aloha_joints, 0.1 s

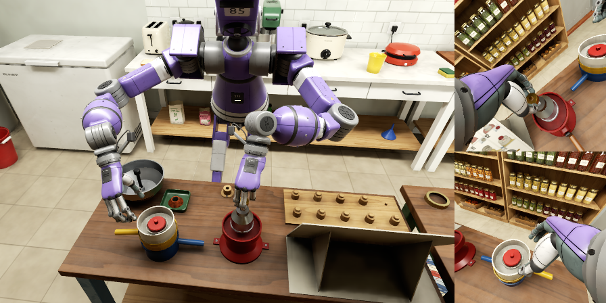R joints 82 58 -52 90 79 -51 28, 604 -251 197, -2 44 -90, 100 4 0, 71, tips 15 4 125, 21 90 126, 4 90 125, -13 90 122. L joints 95 32 -66 105 44 -84 54, 568 57 218, -1 0 -100, -98 18 1, 24, tips 15 -28 124, 23 -67 125, 6 -67 125, -10 -42 56. Torso joints 402. Base. Camera 1124 70 827, -78 -8 -62, -10 99 0
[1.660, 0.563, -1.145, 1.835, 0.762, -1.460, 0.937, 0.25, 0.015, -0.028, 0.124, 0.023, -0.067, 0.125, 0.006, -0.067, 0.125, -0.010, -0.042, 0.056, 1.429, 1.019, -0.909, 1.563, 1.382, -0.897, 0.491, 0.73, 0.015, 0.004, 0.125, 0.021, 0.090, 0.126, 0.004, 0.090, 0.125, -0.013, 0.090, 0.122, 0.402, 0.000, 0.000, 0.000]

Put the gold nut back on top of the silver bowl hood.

[1.643, 0.553, -1.155, 1.821, 0.735, -1.445, 0.945, 0.09, 0.016, -0.040, 0.120, 0.022, -0.061, 0.124, 0.006, -0.062, 0.123, -0.010, -0.041, 0.057, 1.369, 1.031, -0.893, 1.509, 1.412, -0.834, 0.499, 0.74, 0.015, 0.004, 0.125, 0.021, 0.090, 0.126, 0.004, 0.090, 0.125, -0.013, 0.090, 0.122, 0.402, 0.000, 0.000, 0.000]
